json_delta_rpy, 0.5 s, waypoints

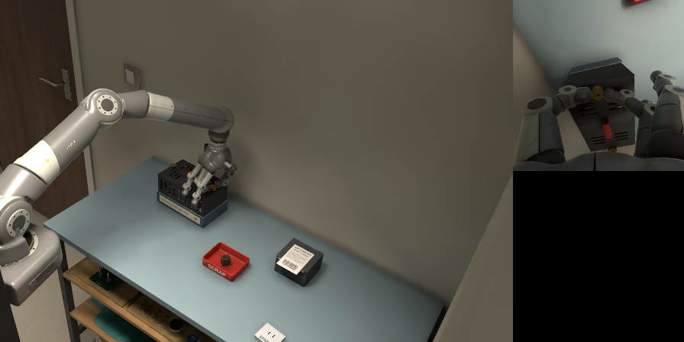R 708 -276 139, -5 3 -100, -87 49 5, 18, tips 0 -23 158, 30 96 175, 0 18 160, -30 96 175. Base. Camera -629 -861 1272, 77 25 -58, 37 -93 9

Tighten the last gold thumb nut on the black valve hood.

{"arm": {"position": {"x": 0.1, "y": 0.0, "z": 0.8}, "rotation": {"roll": 0.0, "pitch": 0.0, "yaw": 17.3}, "grip": 0.16, "thumb": {"thumb_x": 0.0, "thumb_y": -4.0, "thumb_z": 0.1}, "index": {"index_x": 0.0, "index_y": 0.2, "index_z": 0.8}, "middle": {"middle_x": 0.0, "middle_y": 4.3, "middle_z": 0.2}, "ring": {"ring_x": 0.0, "ring_y": 0.2, "ring_z": -0.2}}}
